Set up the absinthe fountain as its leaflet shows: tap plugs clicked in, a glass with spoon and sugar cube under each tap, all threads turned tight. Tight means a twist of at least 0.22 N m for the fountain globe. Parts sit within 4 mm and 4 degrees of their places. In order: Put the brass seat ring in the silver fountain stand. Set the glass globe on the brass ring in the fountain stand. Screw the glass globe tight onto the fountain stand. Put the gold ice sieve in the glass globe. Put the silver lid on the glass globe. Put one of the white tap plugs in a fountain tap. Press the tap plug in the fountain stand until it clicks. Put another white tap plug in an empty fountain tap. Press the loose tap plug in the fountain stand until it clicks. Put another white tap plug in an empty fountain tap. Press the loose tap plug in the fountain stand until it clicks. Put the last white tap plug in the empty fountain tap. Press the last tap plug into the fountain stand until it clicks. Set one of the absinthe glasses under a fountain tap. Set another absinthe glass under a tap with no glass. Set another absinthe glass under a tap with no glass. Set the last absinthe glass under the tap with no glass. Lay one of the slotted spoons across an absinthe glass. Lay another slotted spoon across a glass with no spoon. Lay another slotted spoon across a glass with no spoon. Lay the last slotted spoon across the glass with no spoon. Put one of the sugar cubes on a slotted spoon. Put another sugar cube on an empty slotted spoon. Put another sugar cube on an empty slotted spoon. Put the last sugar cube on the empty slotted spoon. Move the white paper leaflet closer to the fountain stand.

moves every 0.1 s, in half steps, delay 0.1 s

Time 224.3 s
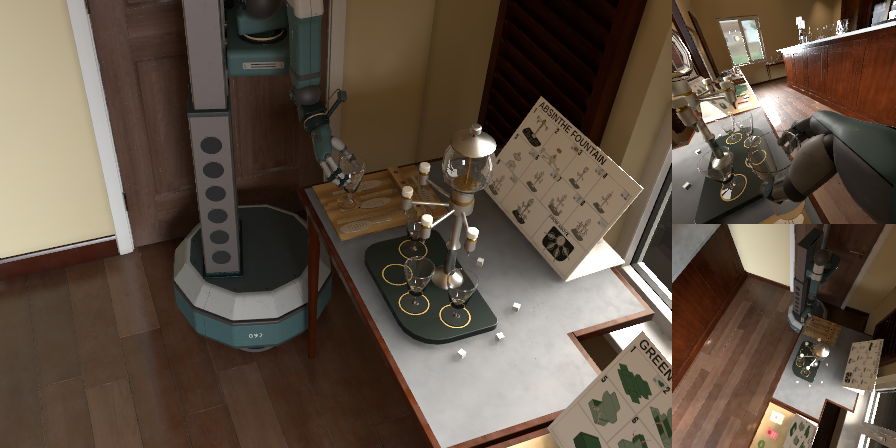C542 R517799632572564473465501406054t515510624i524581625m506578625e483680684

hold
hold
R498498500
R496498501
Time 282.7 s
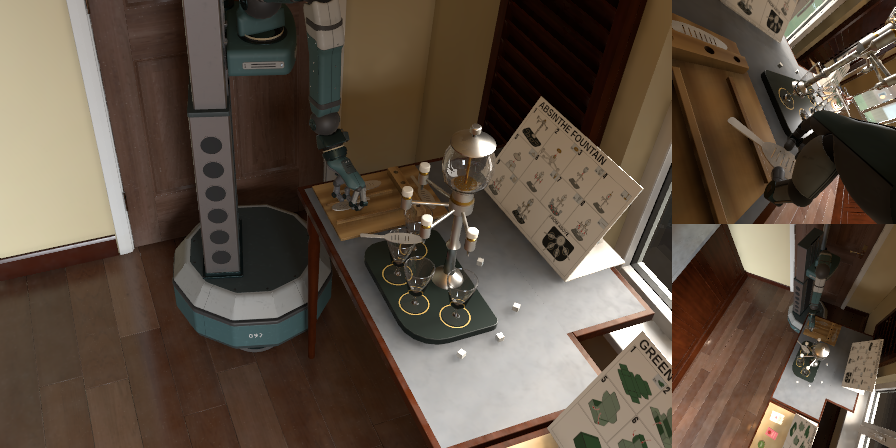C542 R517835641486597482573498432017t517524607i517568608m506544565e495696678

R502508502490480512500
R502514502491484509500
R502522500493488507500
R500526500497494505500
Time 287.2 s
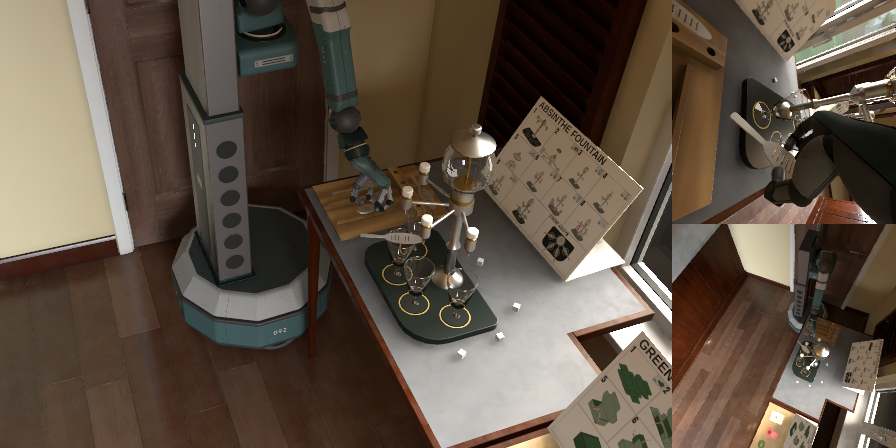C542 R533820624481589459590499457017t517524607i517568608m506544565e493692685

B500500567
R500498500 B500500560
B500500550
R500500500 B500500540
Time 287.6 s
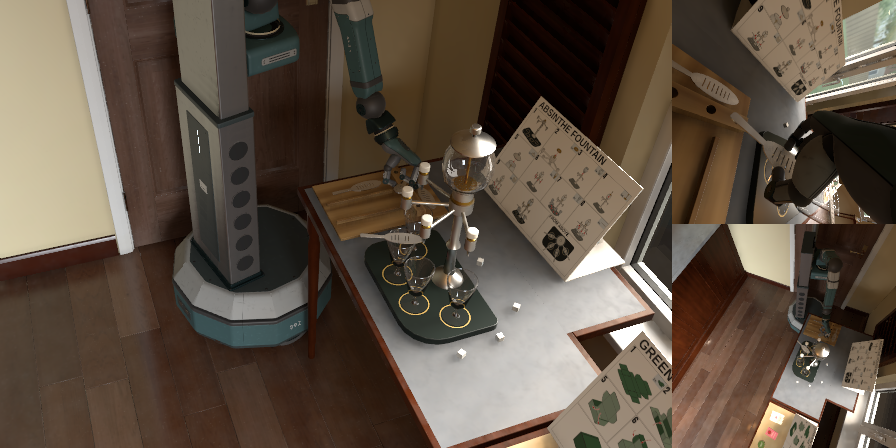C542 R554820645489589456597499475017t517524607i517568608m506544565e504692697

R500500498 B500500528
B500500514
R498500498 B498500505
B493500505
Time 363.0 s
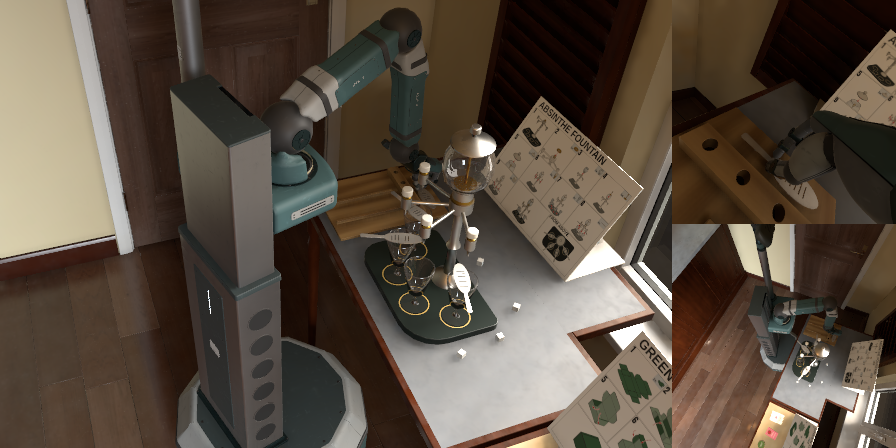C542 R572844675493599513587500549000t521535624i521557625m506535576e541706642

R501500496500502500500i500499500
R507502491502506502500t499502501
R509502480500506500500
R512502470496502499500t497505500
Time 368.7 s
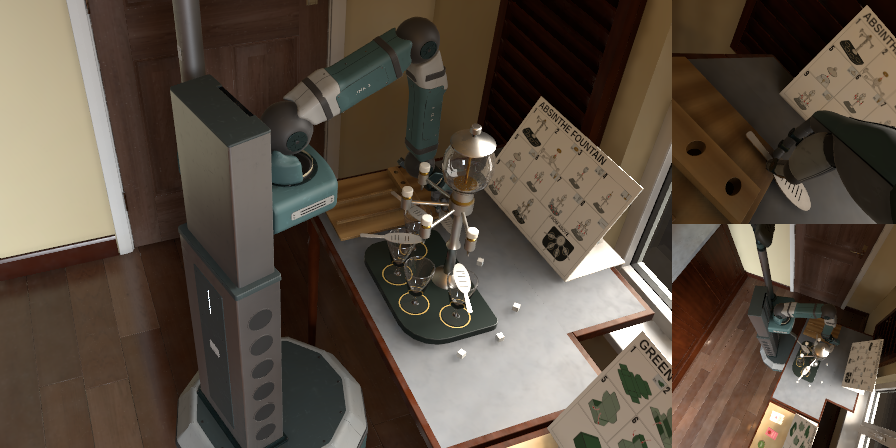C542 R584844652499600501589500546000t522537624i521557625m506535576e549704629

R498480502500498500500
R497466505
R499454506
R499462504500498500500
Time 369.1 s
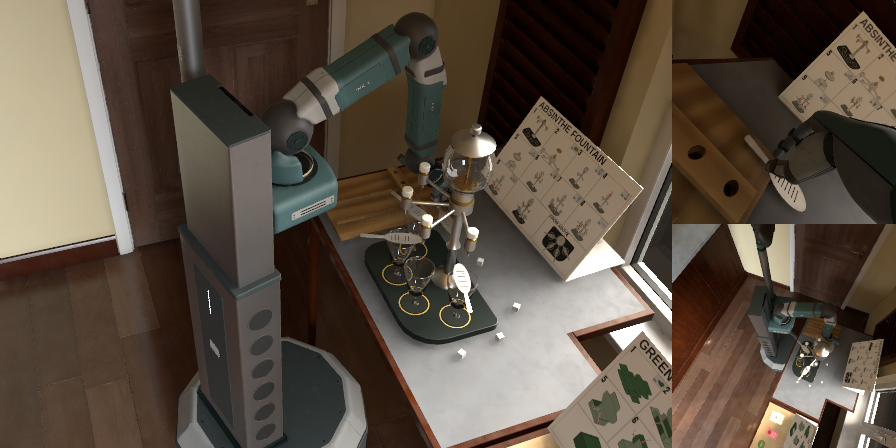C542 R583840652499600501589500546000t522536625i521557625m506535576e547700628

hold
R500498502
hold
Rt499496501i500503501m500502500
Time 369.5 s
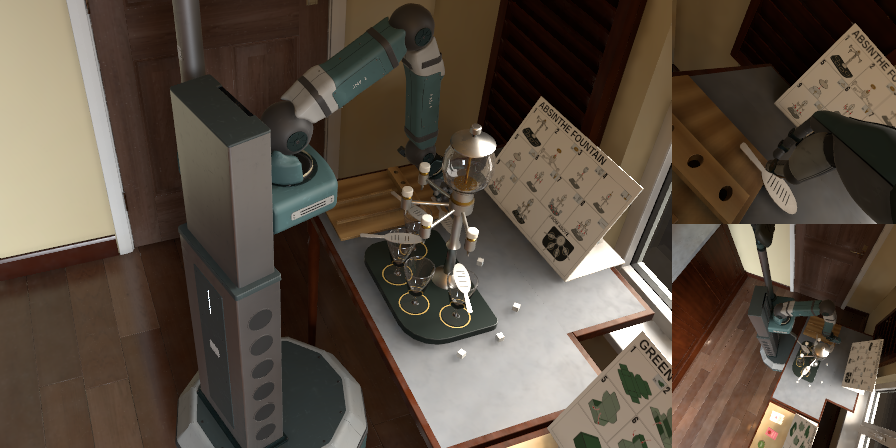C542 R583835653499600501588500547000t522536625i521557625m506535576e545696628

R500498500496494501500t498486498i497517494m500509499
R502498500488486502500t497484490i495521482
R502500500478472503500t495483482
R502500498468460505500i497507489
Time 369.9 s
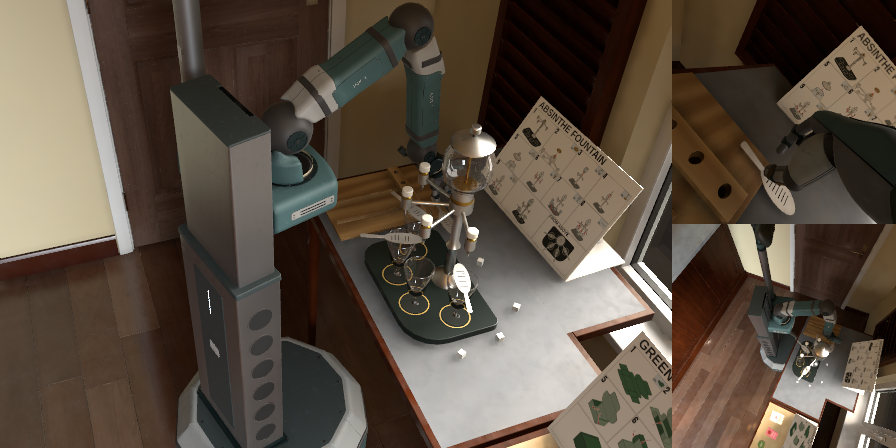C542 R583835653499600497586503551014t520527622i519569619m506542575e545695628

R502498498463450508500t497495490i499501497
R502498498459440510500
R502498498459432512500
R500498498460428516500t500501500
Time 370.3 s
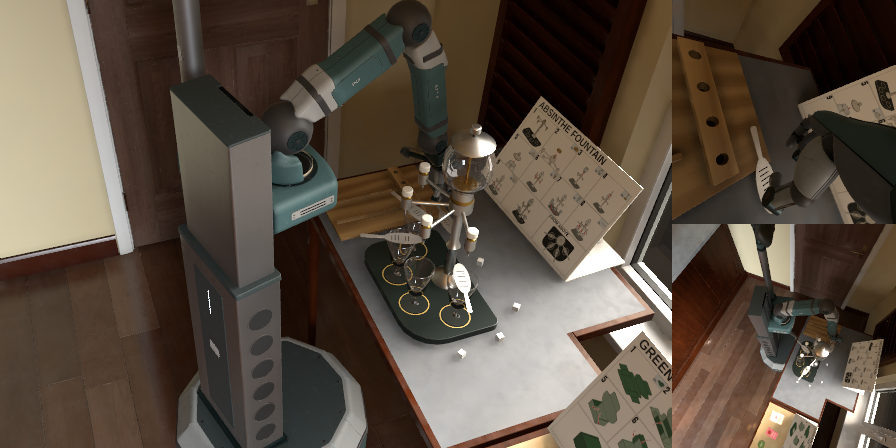C542 R584834651501595470561524576028t516517607i516576608m506544575e543694628

R500498498464426518500
R501498496468426519500
R501498496473426520500
R499498496475424522500
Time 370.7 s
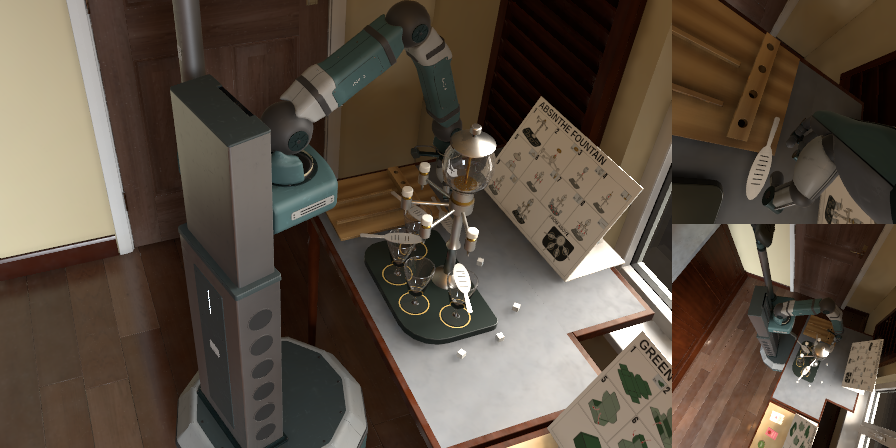C542 R584834650513584448509551586027t516518607i516576608m506544575e543696631

R499498494480424525500
R501498494482424529500
R501500492486424530500
R501502492491426532500
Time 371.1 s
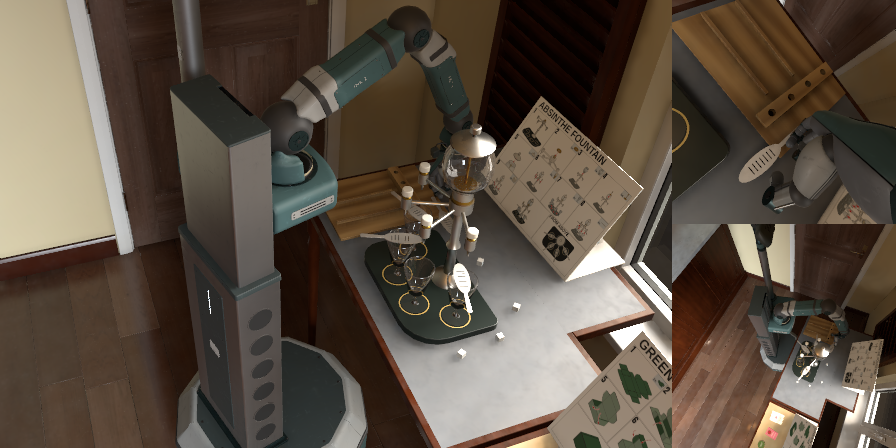C542 R585833649529580447453560565027t516518607i516576608m506544575e545700633

R501504492495426535500
R503506491498428539500
R503510491502430542500
R503512493507430545500
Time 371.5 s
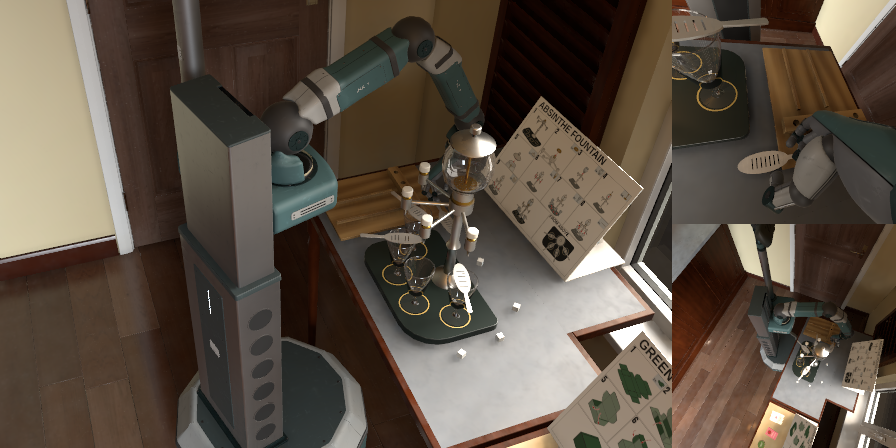C542 R585834647533586462413544523027t516518607i516576608m506544575e548707634

R501512494511436545500
R501514496514446540500
R501514496513456534500
R502512498512468528500
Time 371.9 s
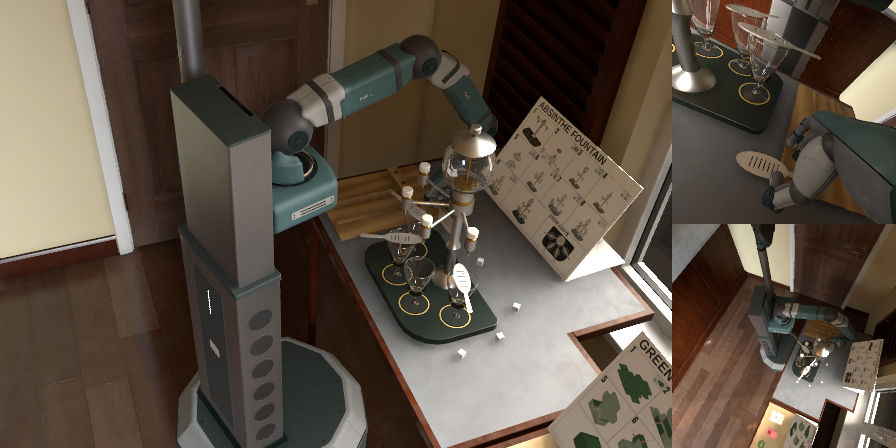C542 R585837646516597482403513480027t516518607i516576608m506544575e552719634

R500508500507480517500
R500504500503492508500
hold
hold
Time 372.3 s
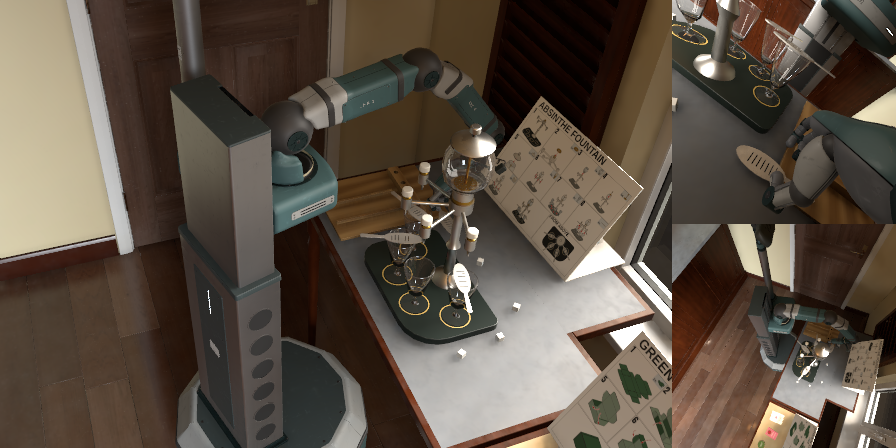C542 R585839646504599489407500464027t516518607i516576608m506544575e553725634

hold
R500510500
R500520500500502498500
R502528498
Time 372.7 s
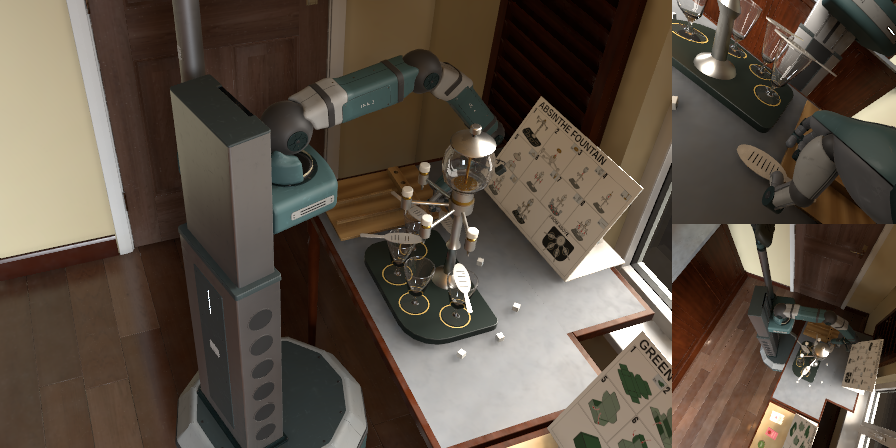C542 R585840646504599489407500464027t516518607i516576608m506544575e554726634

R501532496500502500500
R501530496
R500524498
R500516500
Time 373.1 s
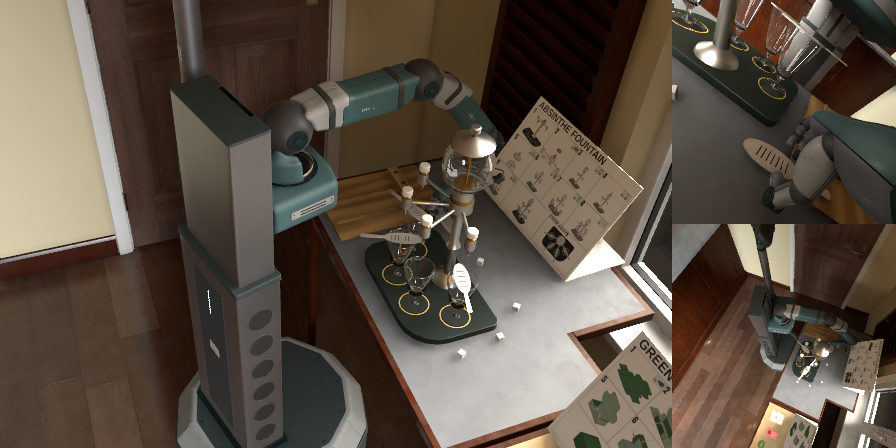C542 R586847645504599489406500465027t516518607i516576608m506544575e554732634

R500512498
R502508498
R502506498
R500504500
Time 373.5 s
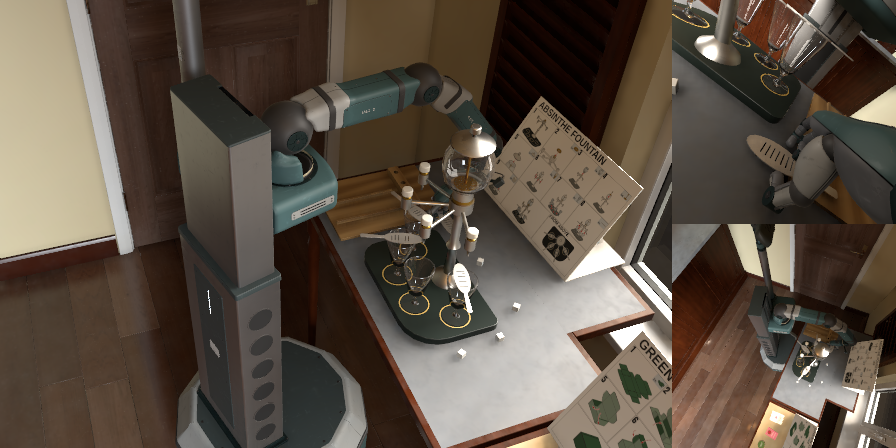C542 R586849645504599489406500466027t516518607i516576608m506544575e555734633

hold
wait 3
Rt501506500i501494500
Rt501512500i501488500
Ri501488500
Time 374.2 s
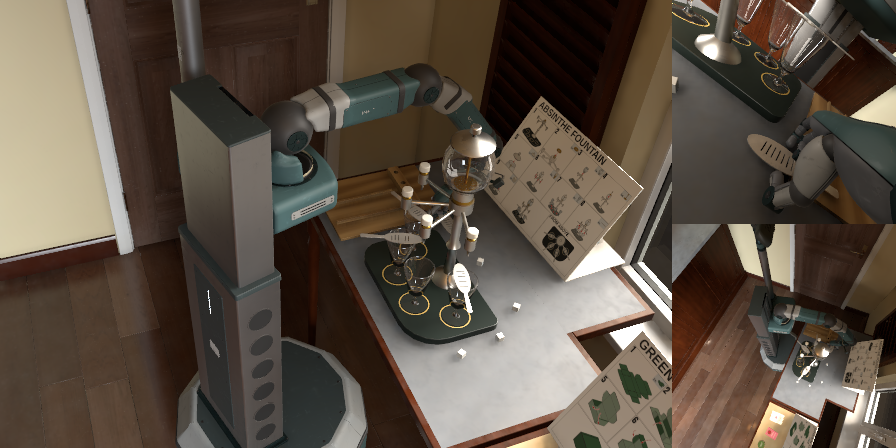C542 R586850645504599489406500465025t516519607i516575608m506544575e555735633

Ri501489500
Rt499496499i500498499m501500499
Rt500499498i501497497m501500497
hold
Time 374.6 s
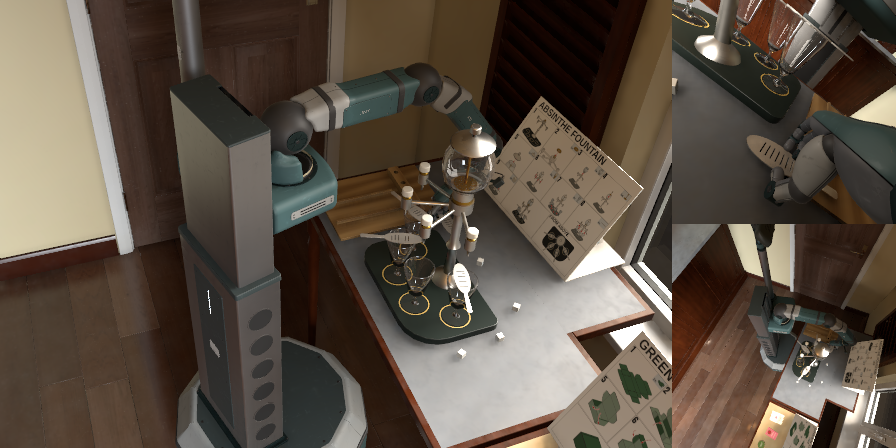C542 R585849645504599489406500465017t517523608i517568609m506543574e555734633

R500498500t501505499i501496499m500500497
R500494500m500500497
R500486500t500504499m500500497
R500478500m500500497
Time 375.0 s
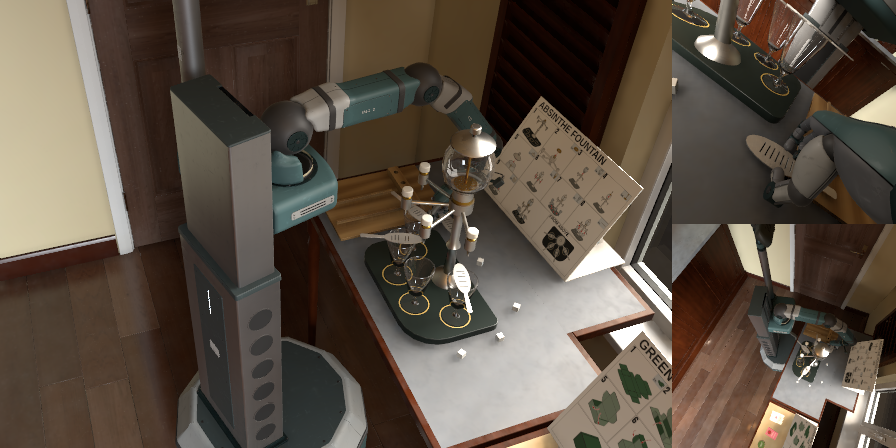C542 R586849645505599489406500465018t517523607i518567608m507544571e555734633

R500470500t500503498m500500497
R500464500
R500460500m500500497
R500464500
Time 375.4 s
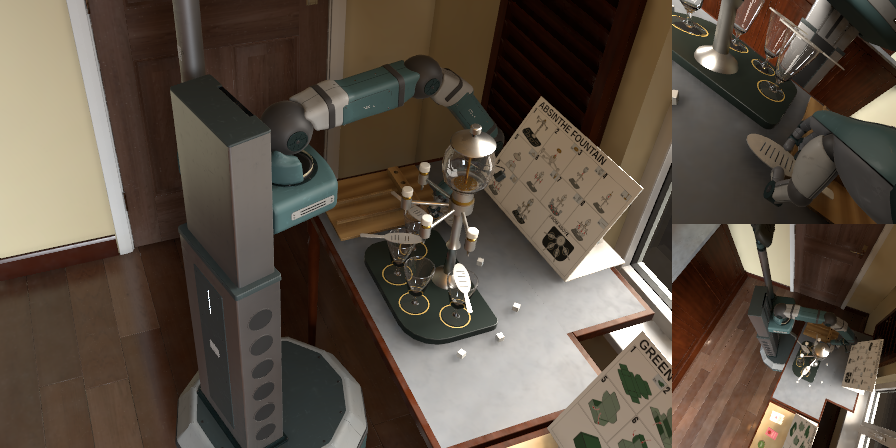C542 R586843645505599489406501465017t517524607i517568609m507544567e554728633

R500470500
R500478500
hold
R500496500
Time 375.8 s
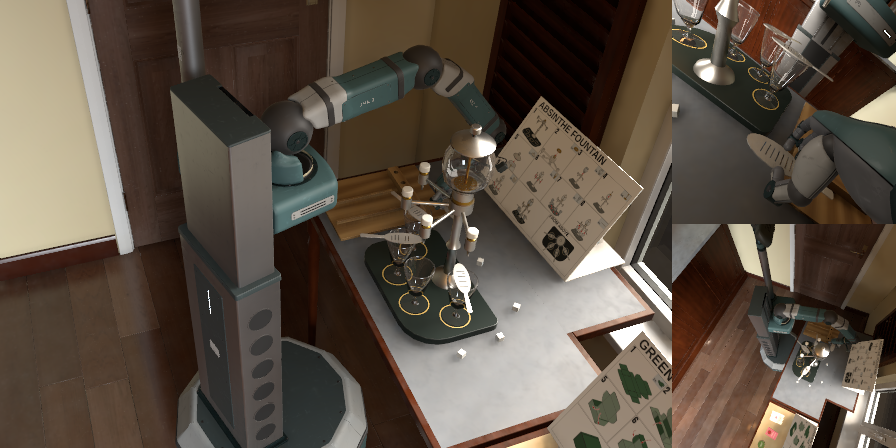C542 R586836645505599489406501465017t517524607i517568609m507544565e553722633

hold
hold
R494492503495508493500
R487482506492516485500
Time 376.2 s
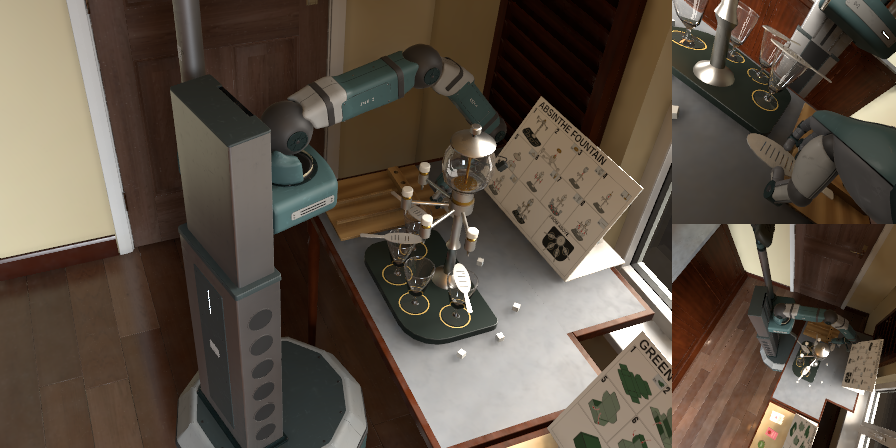C542 R585836645505599488406501466017t517524607i517568609m507544565e553722633

R477468510490522477500
R471458510488530472500
R468450513487540466500
R464444516488548463500
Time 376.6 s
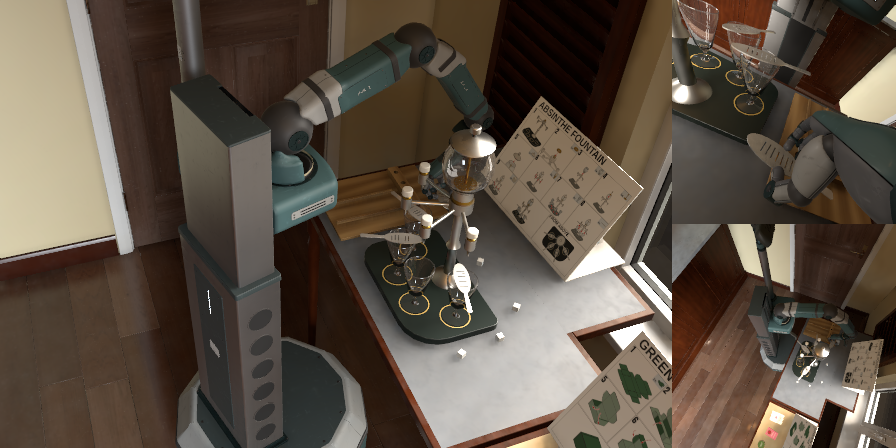C542 R581828647521595478403518485017t517524607i517568609m507544565e549710634

R464442516490552463500
R464442514493554465500
R466442513497554466500
R466440513501556467500
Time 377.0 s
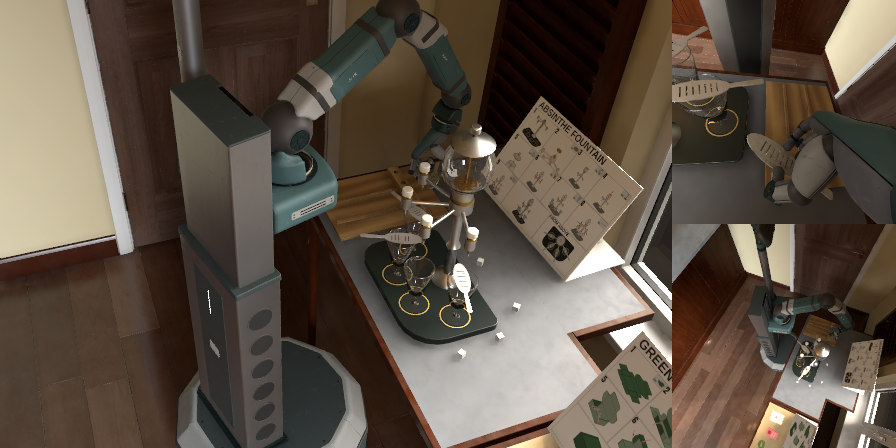C542 R573815650534585461413545521017t517524607i517568609m507544565e538692635

R466442513503558469500
R466442513506558473500
R468442513510558474500
R467442511513560478500
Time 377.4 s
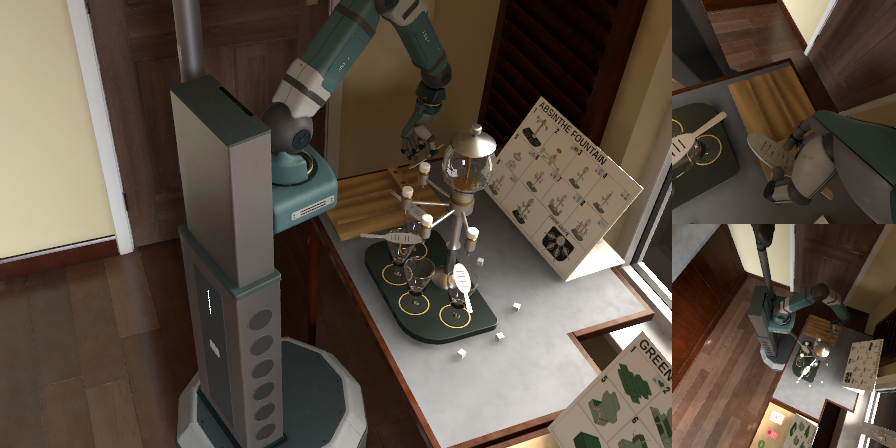C542 R565802653533579449442560555017t517524607i517568609m507544565e526677630

R466442513515560480500
R466444513518560483500
R468444513520560485500
R466442513522558487500
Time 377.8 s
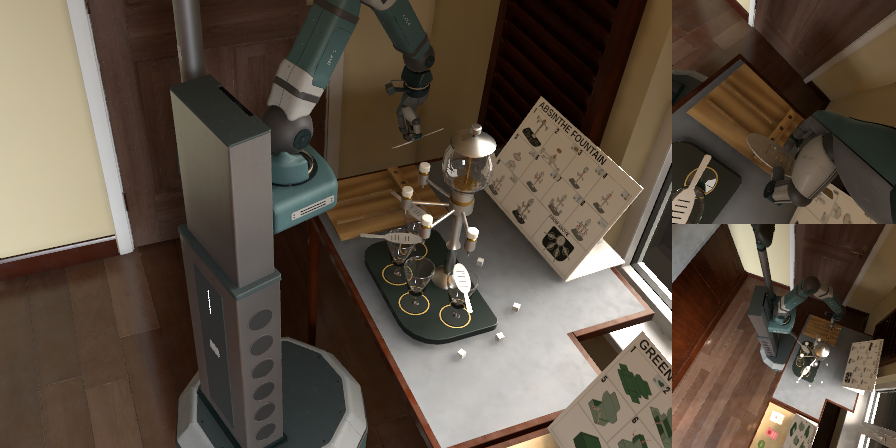C542 R557790656521582447483557581017t517524607i517568609m507544565e513665622

R466442515525558490500
R466442513527558492500
R466444513529558494500
R466444513532556497500
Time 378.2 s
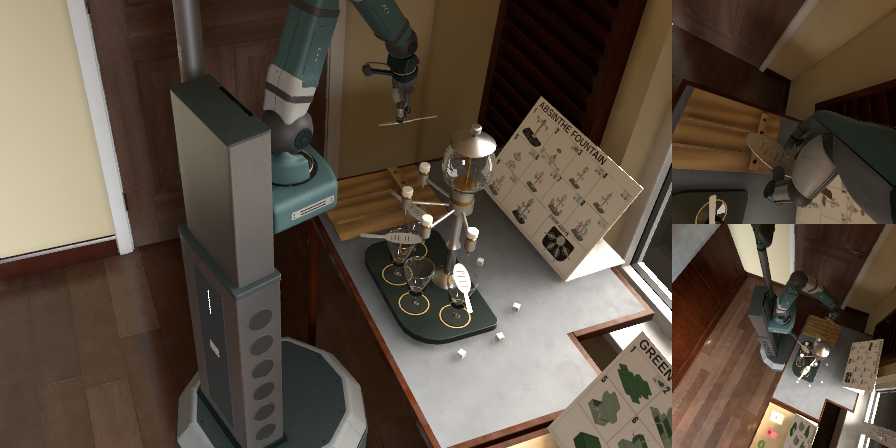C542 R549777659506591458525539589017t517524607i517568609m507544565e499657611

R467448511532552499500
R471454510530544499500t500502499i501494497m500501499
R477464510525534502500
R483474507517524504500
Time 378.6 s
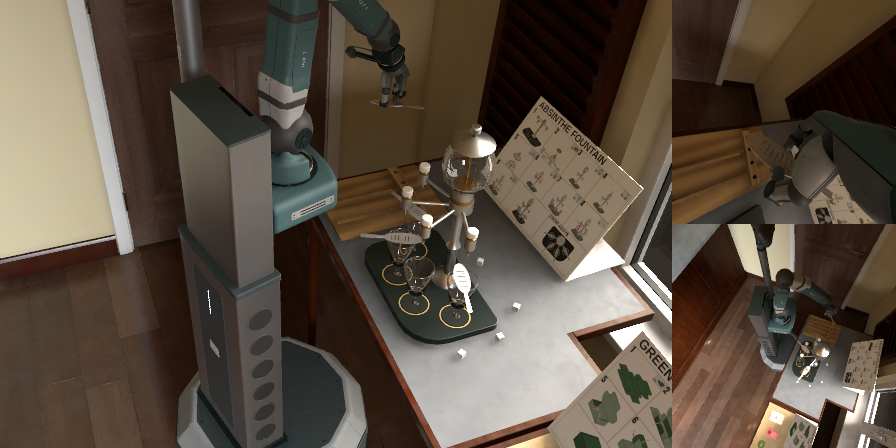C542 R542767662495598480556519580017t518524607i518568608m507544564e486653598

R490486503510514502500t499501499i500495498
Ri500496499m500500502
hold
Rt500501499m500499503
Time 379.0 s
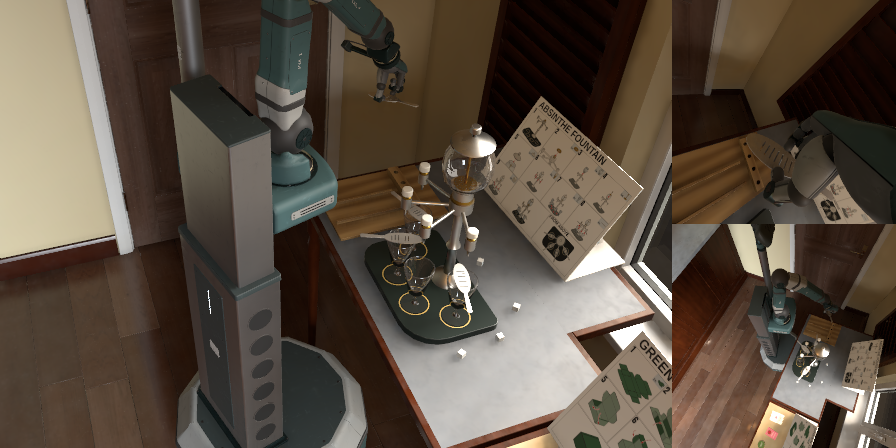C542 R540764663493599487563514576018t517523607i517567608m507545565e482652594

hold
R500498500
B499500498
B497500492
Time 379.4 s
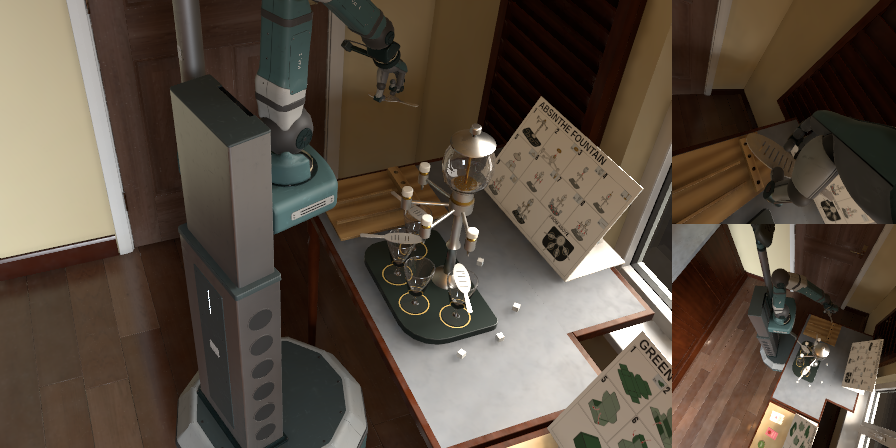C542 R540764663493599487563515576017t517523607i517567608m507544567e482652594

B493500482
B489500472
R500500498 B485500463
B481501454
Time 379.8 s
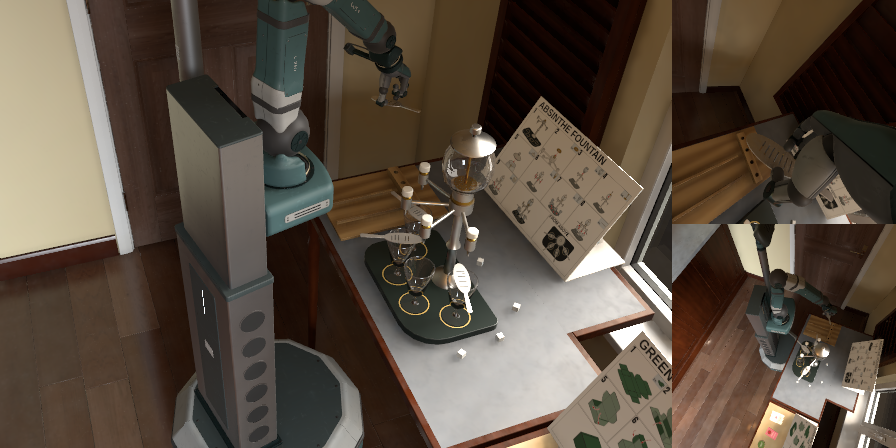C542 R542764656492599488568515572017t517523607i517567608m507544567e481652592

B478501446
R500498498 B476501441
B474502435
R502500500500500500500 B472502429
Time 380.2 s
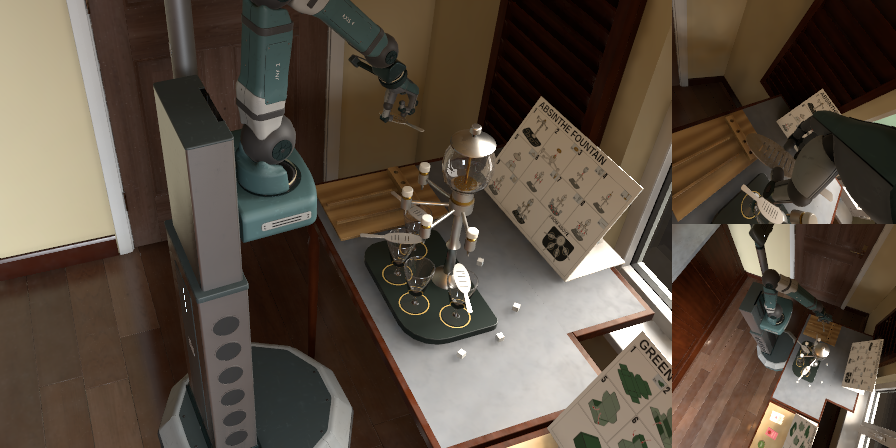C542 R545764637490599489579515560017t517523607i517567608m507544567e474652585

R500500498 B470502426
B468502423
B467502421
B467503420
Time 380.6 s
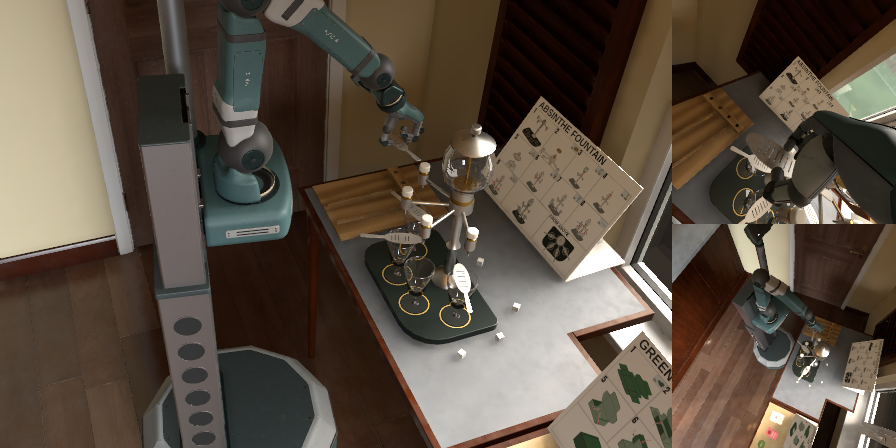C542 R543764611488599492591515540017t517523607i517567608m507544567e463652577

B468503419
B468503422
B469502427
B471502430
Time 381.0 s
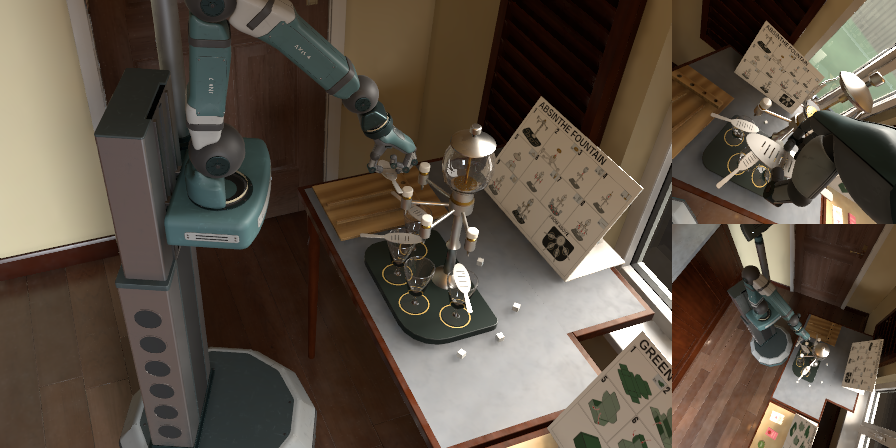C542 R536764585486599495598515516017t517523607i517567608m507544567e449652571

B473502433
B475502438
B477502445
B481501453
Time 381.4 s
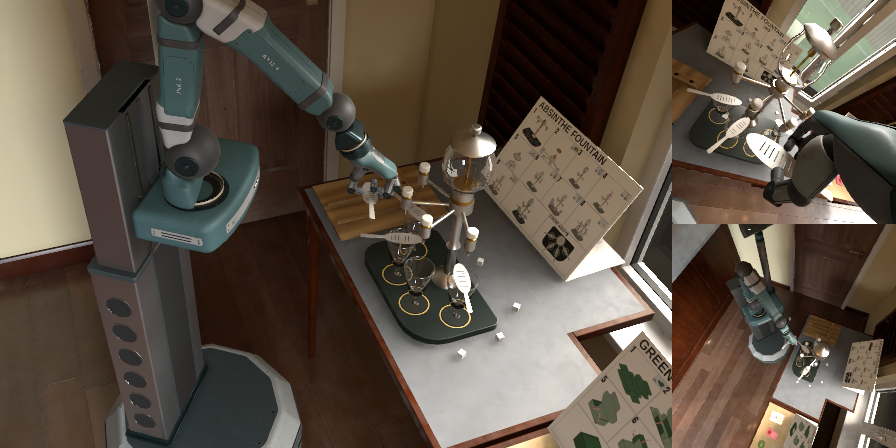C542 R525764566485599498599515497017t517523607i517567608m507544567e437652569

B484501462
R502500500 B487501469
B491501478
B495501488
